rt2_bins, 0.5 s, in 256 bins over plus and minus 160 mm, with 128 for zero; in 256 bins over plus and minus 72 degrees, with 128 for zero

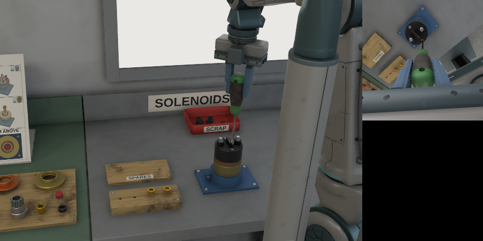R 458 118 279, 0 0 -100, -50 -87 0, 31. Base. Camera -545 326 730, 88 -7 -47, -6 -100 3

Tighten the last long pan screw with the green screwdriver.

0 128 128 128 128 128 22 204 128 128 128
